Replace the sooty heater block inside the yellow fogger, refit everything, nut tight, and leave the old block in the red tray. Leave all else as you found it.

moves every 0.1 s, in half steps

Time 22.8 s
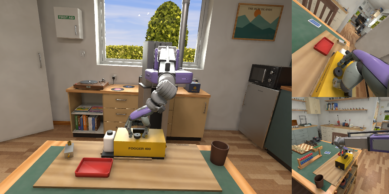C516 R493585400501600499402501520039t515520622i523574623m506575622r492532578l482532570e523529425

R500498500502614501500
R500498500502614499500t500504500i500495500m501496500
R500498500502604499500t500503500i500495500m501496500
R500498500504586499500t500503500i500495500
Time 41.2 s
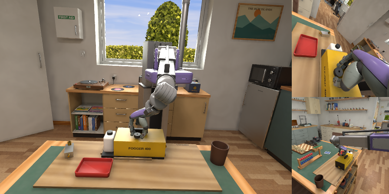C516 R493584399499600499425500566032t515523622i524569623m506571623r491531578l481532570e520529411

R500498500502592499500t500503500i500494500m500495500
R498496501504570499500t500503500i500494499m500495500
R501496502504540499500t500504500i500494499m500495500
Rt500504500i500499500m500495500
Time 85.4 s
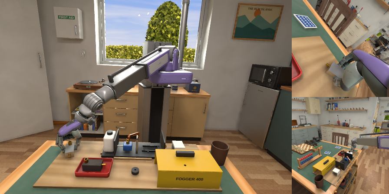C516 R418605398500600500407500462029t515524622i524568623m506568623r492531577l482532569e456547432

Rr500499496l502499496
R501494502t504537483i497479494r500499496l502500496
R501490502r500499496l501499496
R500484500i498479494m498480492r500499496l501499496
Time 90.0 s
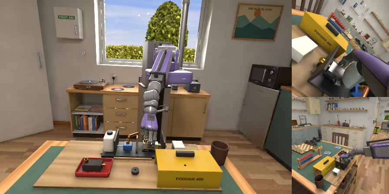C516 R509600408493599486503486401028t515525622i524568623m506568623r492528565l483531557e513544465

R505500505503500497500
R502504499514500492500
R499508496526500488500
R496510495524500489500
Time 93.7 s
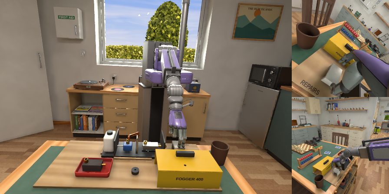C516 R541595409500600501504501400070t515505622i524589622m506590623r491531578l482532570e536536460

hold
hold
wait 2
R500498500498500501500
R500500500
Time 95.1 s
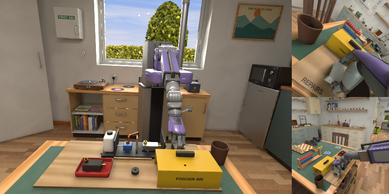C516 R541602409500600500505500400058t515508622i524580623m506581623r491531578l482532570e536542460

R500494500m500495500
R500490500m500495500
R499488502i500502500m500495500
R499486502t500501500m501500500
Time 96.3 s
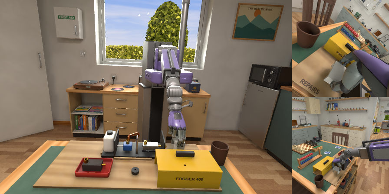C516 R540595409500600500505500400053t516510623i524578623m507578623r491529572l484530562e536537460

R473414499500502500500i499494500r500499496
R454406499500504500500r500499496
R436412495501504502500t500517497r500499496l500501499
R421434493501504502500
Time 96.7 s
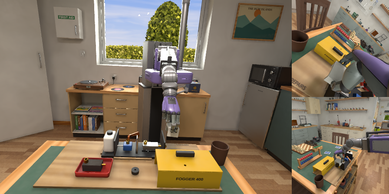C516 R530576409499600500503500400053t516510623i523579623m506578623r492528568l484530559e530522461

R410462492501506502500i500492499r500500496l500501499
R417510493501506502500
R434552494501504502500
R458582497
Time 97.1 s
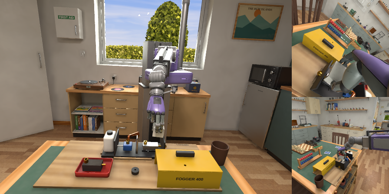C516 R515581407498600501500501400053t516510623i524578623m506578623r492528566l483531557e518522459

R479588498t499517497i499493500r500500497l500501500
R492570500
R498548501
R501524502
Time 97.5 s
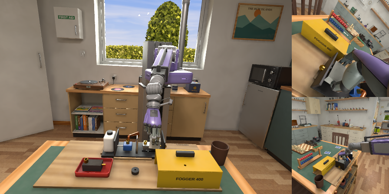C516 R513594407498600501500501400053t516510623i523578623m506578623r492528565l483531556e515535458

hold
hold
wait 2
R498504501499496502500
R498510499499494504500
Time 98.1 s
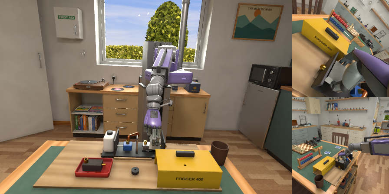C516 R513595407497600500501500400053t516510623i523578623m506578623r492528565l483531556e515536458

R498514499499496502500
R500512500
R502508501
R504502501499498498500
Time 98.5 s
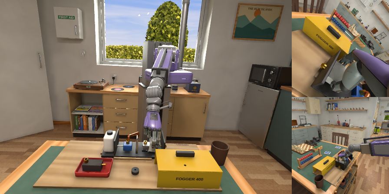C516 R513597407496600500502500400053t516510623i523578623m506578623r492528565l483531556e515538458

R498504501501500489500t498517497r500501498
R492506500500500479500
R490506501500500479500
R492504500500500485500
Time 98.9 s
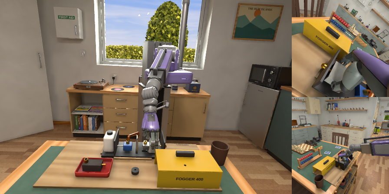C516 R512599407507600500503500400053t515510623i523578623m506578623r492529564l483532556e510540457

hold
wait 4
Rt500510498i500496499m500492498r500500499
Rt500502500i500499500m500499500r500500499l501500500
Rt500499500i500501500m500501500r499500500l500500499
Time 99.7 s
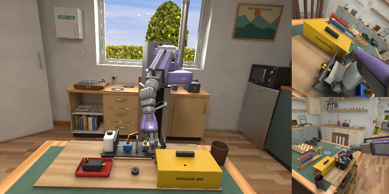C516 R512599407510600500502500400055t515510623i524580623m506580623r492529564l483532556e509540457

Rr499500500l499500500
Rt500499500i500501500m500501500r499500500l500500501
Rt500499500r501500500
Rt500496499i500504500m500504499r501500500
Rt500493499i500508500m500509500r500501505l500500502
Rt500495499i500508500m500509500r499501506l500500505
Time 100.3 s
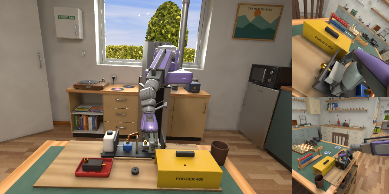C516 R512599407510600500502500400064t515505622i524584623m506584623r492529565l483532557e509540457

Rt500499500i500506500m500506500l500500508
R500494500t500502500r500502508l500500510
R501484502r500501503l500500506
R497470503498496501500t500502500i500498500m500497500r500501506l500501507
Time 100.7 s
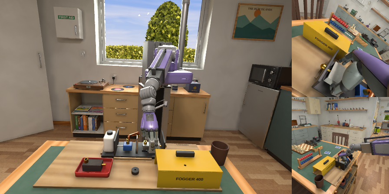C516 R512598407510600500502500400070t515504622i524590623m506590623r492531575l482531566e509539457

R489458505496486501500t500505500i500495500m500494500
R476452511490472503500t500508500i500491500m500491500
R455456519481450507500t500511500i500490500m500489500
R439464526476432511500t500509500i500489500m500489500
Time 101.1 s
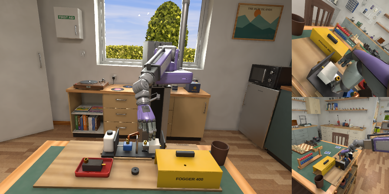C516 R505588409507600493529491405051t515513622i524580623m506579623r492531578l482532570e502533460

R433472529472426512500t500507500i500489500m500488500
R433478529472424512500t500505500i500489500m500489500
R433488527472426512500t500506500i500495500m500494500
R440500523476434511500t500506500i500495500m500496500
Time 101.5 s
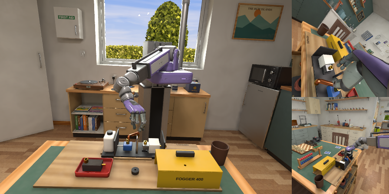C516 R492584414506597476574479435033t515521622i524569623m506568623r492531578l482532570e481533462

R459514516485454506500t500507500
R477518508493474504500t500504500
R491512505t500505500
Rt500504499i500498500m500498499r500500499
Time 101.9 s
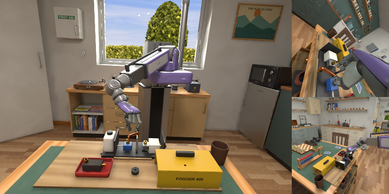C516 R487587416508596471584478450025t515526622i524566623m506567623r492531578l482532570e472536461

Rt500501500i500499500m500499500
Rt500502500i501500500
Ri500501500
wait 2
R500512500499498496500
R498526501495496491500
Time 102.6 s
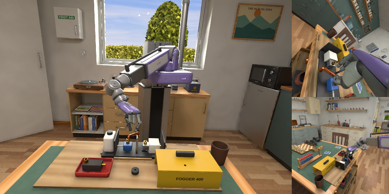C516 R487588416509596472584478450022t515529622i524566623m506566623r492531578l482532570e471537461

R496532501495494489500
R496528501495494491500t500502500i500498500m500498500
R498516501t500505500i500495500m500494500
R501506502t500505500
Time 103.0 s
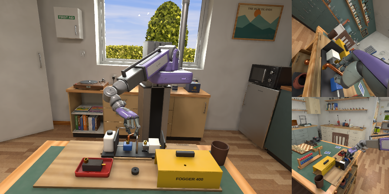C516 R487593416516594469584471454018t515531622i524564623m506564623r492531578l482532570e468545460

Rt500505500i500495499m500494500
R500498500498500501500t500505500i500496499m500494500
Rm500494500
Rt500499499i500499500m500500499
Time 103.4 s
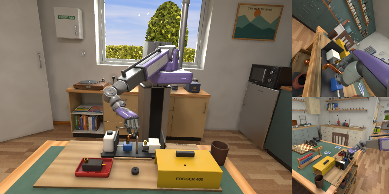C516 R487593416515594468584471454009t516535623i524559622m506558624r492531578l482532570e468545461

Rt500504498i500503501m500497498
R500500500t500509496i499501500m500494497r500499497l501500498
Rt500511497i499499500r500499496l501499496
Rm500493497r500499496l502499496
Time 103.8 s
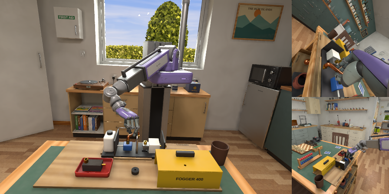C516 R487593416515594468584471454009t516536622i523561622m507559624r492531576l482532568e468545460

Rr500499496l502499496
R502498499502500499500t500508497r500499496l502500496
R503498497508504500500m499492497r500499496l501499496
R504496493515510500500r500499496l501499496
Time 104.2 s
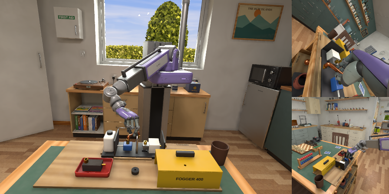C516 R487593416515594470583472453008t516536622i523560622m507559623r492530572l484531563e468544460

R504492491520514496500r500499496l500499496
R502490491518518491500
R501490489519522486500r500499496
R501488489518526484500r500499496l500501499
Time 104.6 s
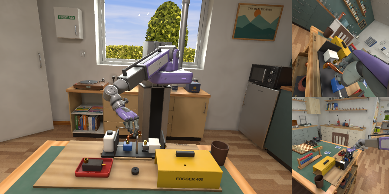C516 R488592414518597481575474439008t516536622i523560622m506558624r492528569l484530559e469542457

R501488487518530482500
R501488489515536481500
R504490491509538489500r500500497l500501499
R506492492503540495500
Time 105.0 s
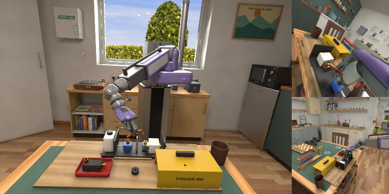C516 R488590412525596487555475421008t516536622i523560622m506558624r492528566l483531557e471541458

R508494491500540500500
R508496491500542500500
R508496491498542501500
R507498494498540501500
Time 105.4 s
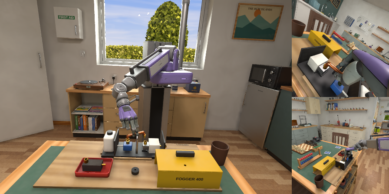C516 R489589409521596480529474408008t516536622i523560622m506558624r492528565l483531556e480540464

R505498495499538502500
R504498493501536502500
R504498493500532500500
R502500493498526501500
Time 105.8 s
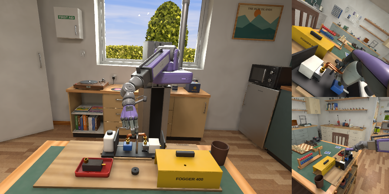C516 R490589408515596476505475403008t516536622i523560622m506558624r492528565l483531556e488539467

hold
R502498499
R501498502500502500500
hold
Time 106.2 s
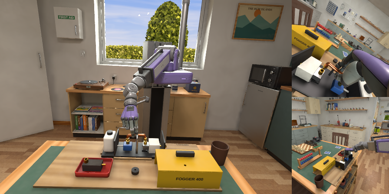C516 R490589407513596474499474403008t516536622i523560622m506558624r492528565l483531556e491540467

hold
hold
R501500502502490501500
R501502502504484501500
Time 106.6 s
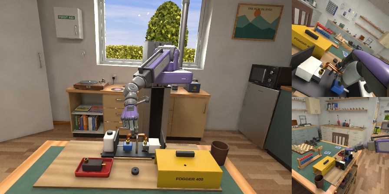C516 R490589407513596475501475403008t516536622i523560622m506558624r492528565l483531556e490539467

R501500502504488501500
hold
R501498502500498500500
hold
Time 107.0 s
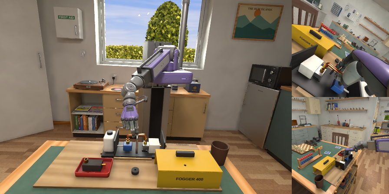C516 R490589408514596477507476403008t516536622i523560622m506558624r492528565l483531556e489539466

hold
R502498499501502502500
hold
R502498499501502504500
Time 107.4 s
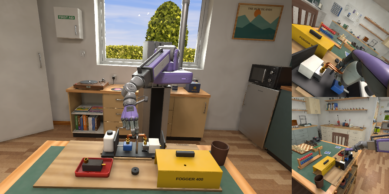C516 R490589407514596477506476403008t516536622i523560622m506558624r492528565l483531556e489539466

R502500501500500506500
R504502501498500509500
R504502501499500511500
R504504501501500510500
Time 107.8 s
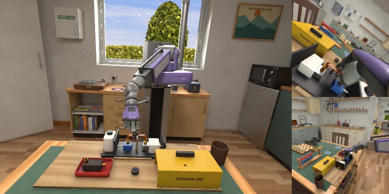C516 R491590407508597477508476403008t516536622i523560622m506558624r492528565l483531556e491539466

R504506501501500510500t500507498r500501498
R502508501
R502508501499500504500
hold
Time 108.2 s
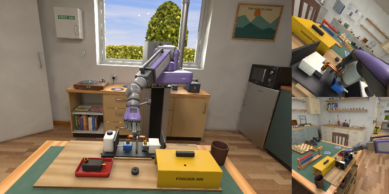C516 R491592407503597477509477403008t516535622i523560622m506558623r492528564l483531556e494540466

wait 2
Rt500504499m500497499
Rt500499500i500499500m500499500r500500501
Ri500501500m500501500r500500501
Rt500499500r500500499
Rt500499500i500502501m500501500r500500499
Rm500501500
Rt500495499i500505500m500505499r500500501
Ri500505500m500507499r499501505l499501504
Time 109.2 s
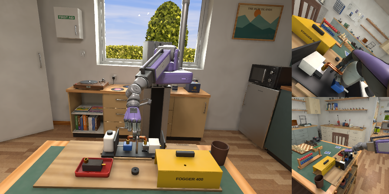C516 R491592407503597477509477403014t516533622i523563623m507560624r493528564l483531556e494540466

Rt500496500r499501505l500500505
Ri501501500r499503507l500500507
Rr500502508l500500510
Rr500501507
